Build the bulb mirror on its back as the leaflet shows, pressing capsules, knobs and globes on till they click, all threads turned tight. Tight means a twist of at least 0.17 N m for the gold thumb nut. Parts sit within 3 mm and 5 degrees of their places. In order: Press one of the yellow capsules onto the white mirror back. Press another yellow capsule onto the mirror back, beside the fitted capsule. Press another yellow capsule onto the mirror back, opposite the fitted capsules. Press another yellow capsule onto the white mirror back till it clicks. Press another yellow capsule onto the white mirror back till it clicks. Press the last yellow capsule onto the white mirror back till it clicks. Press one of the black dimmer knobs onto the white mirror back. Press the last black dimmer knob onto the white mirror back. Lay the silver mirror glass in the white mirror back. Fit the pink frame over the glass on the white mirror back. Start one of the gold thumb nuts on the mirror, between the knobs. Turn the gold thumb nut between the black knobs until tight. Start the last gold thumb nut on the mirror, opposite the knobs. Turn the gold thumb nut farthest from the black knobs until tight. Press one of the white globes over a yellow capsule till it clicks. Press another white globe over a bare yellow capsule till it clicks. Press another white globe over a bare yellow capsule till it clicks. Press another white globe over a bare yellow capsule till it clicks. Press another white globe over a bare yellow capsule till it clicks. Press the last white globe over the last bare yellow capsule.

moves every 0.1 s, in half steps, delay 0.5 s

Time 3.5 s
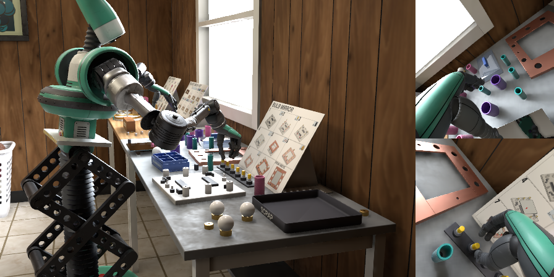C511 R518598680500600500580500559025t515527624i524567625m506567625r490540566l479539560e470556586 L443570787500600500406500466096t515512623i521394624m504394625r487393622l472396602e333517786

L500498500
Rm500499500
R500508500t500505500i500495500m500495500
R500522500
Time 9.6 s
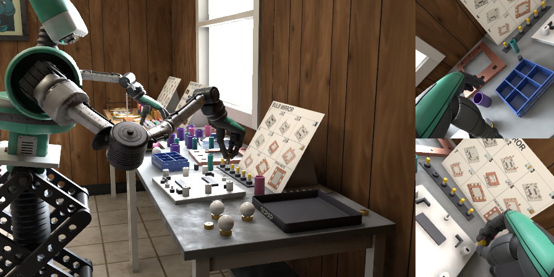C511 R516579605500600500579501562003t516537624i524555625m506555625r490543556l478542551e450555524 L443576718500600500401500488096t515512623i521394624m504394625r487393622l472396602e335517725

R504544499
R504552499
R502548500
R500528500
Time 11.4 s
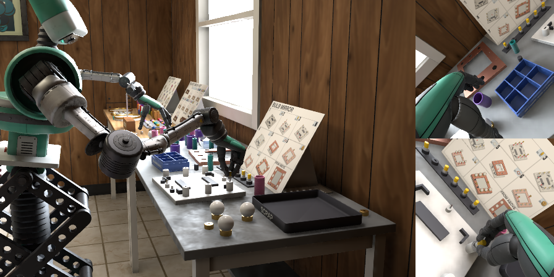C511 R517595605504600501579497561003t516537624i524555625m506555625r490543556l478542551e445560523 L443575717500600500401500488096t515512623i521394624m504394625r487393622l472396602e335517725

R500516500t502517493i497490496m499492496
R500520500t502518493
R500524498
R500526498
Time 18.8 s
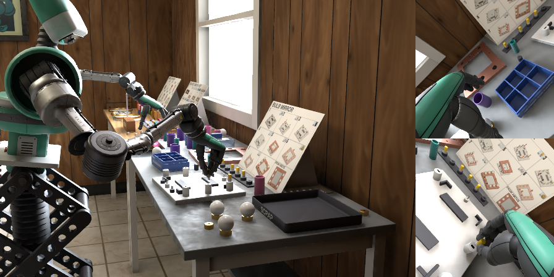C511 R499591597499600500578500562000t515538624i525557626m506549624r490543556l478542551e439558510 L443575717500600500401500488096t515512623i521394624m504394625r487393622l472396602e335517725

R500512500
Rt501508498i497489496m501503502
Rt501510497
Rt501511496i497488495
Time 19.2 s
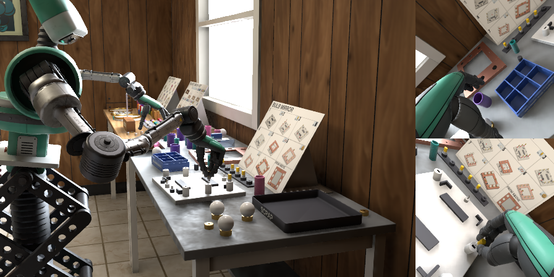C511 R499593597500600505578497562000t515538624i525557626m506549624r490543556l478542551e437559508 L443575717500600500401500488096t515512623i521394624m504394625r487393622l472396602e335517725

Rt501513495m500502501
R500502498
R500500498t501512496
R502500499500490500500
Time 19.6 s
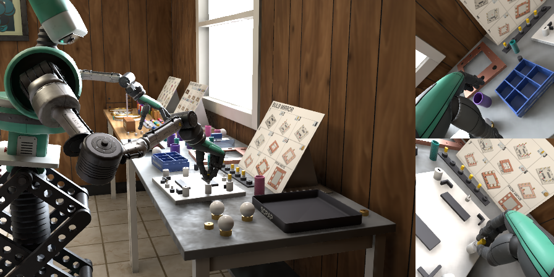C511 R499595598500600505578497562000t515538624i524557626m506549624r490543556l478542551e436559508 L443575717500600500401500488096t515512623i521394624m504394625r487393622l472396602e335517725

R502502499500484500500
R502502499500498500500t502510496
R500504500500514500500t502511496i496487495
R500504502500522500500
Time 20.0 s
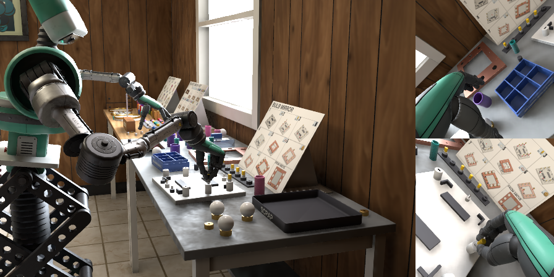C511 R499595597500600505578497562000t515539623i525557626m506549624r490543556l478542551e436559508 L443575717500600500401500488096t515512623i521394624m504394625r487393622l472396602e335517725

R498504500500520500500
R499504498500504500500
R500502498500490500500t501509497i498488495m501502501
R502498499500490500500t501507498i498490496m501503501
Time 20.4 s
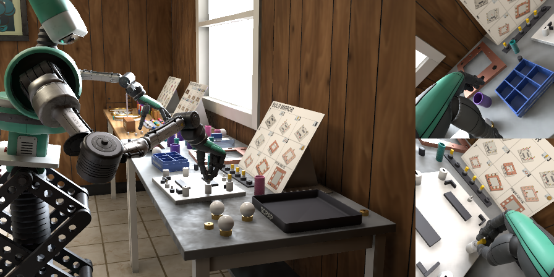C511 R499595597500600505576497565000t515539623i525557626m506549624r490543556l478542551e436559508 L443575717500600500401500488096t515512623i521394624m504394625r487393622l472396602e335517725

Ri498489496
R500500500500498500500
R500500500
Ri497488496
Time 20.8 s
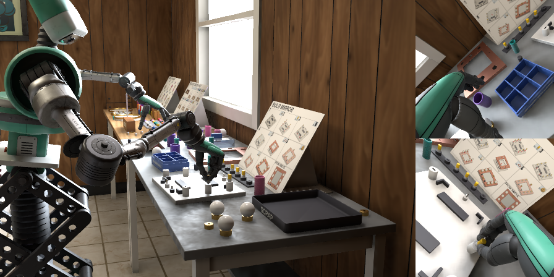C511 R499595597500600505581497559000t516539623i524557626m506549624r490543556l478542551e436560508 L443576717500600500401500488096t515512623i521394624m504394625r487393622l472396602e335517725

hold
Rt501509497i496487495
R500508500t501511496i496486494m500501501
R500518500
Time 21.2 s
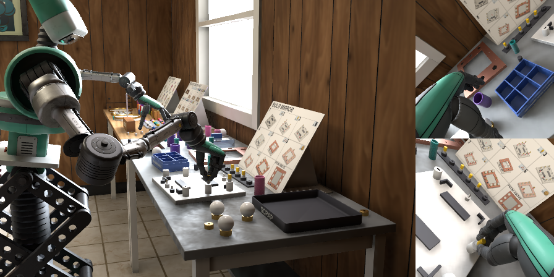C511 R499595597500600505578497562000t516538624i525557626m506550624r490543556l478542551e436559508 L443575717500600500401500488096t515512623i521394624m504394625r487393622l472396602e335517725

R500522500t501513495i496486494
R500524498t502516494i496486494
R500528498t502518494i496485494m500502502
R500530498t502518493i498489496m500495497
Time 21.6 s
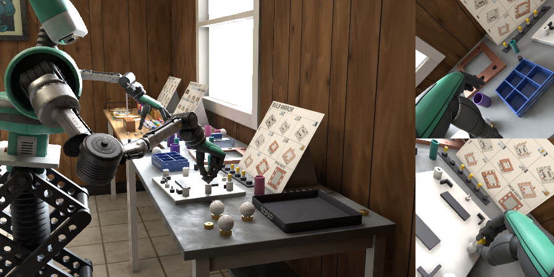C511 R499595597500600505578497562000t516538624i525557626m506550624r490543556l478542551e436559508 L443575717500600500401500488096t515512623i521394624m504394625r487393622l472396602e335517725

hold
hold
R500516498
R500504500
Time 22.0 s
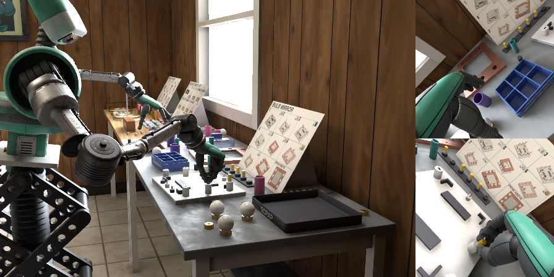C511 R499597598501600506578495562000t515538624i524556626m506548623r490543556l478542551e435560508 L443575717500600500401500488096t515512623i521394624m504394625r487393622l472396602e335517725

R500496500
R500492500
R500492500
hold
